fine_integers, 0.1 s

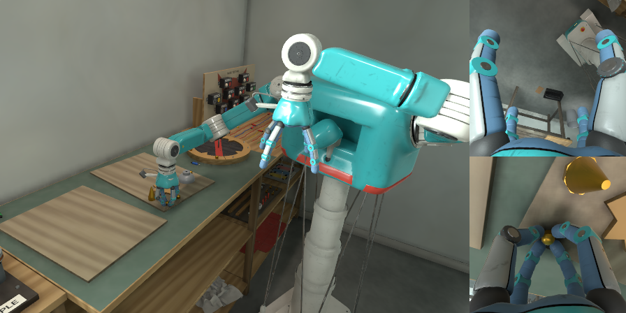R 500 -376 872, 0 0 -100, -100 -2 0, 15, tips 0 -15 123, 16 0 123, 0 13 123, -13 0 123. L 484 125 1242, 0 0 -100, 0 -100 0, 126, tips 0 73 123, 73 0 123, 0 -73 123, -73 0 123. Base. Camera 986 507 1504, -62 -68 -40, -76 65 7
50044,-37601,87154,-22437,21963,-55,1474,0,-1505,12333,1576,0,12339,0,1309,12338,-1289,0,12337,48371,12466,124216,31410,5,-5,12610,0,7272,12312,7279,0,12309,0,-7278,12309,-7280,0,12308,0,0,0

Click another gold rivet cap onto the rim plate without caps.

50017,-37661,86892,-22443,21979,-33,700,0,-1005,12333,976,0,12339,0,956,12348,-942,0,12349,48436,12421,124199,31413,4,1,12610,0,7273,12312,7279,0,12309,0,-7278,12309,-7281,0,12308,23,-3,1
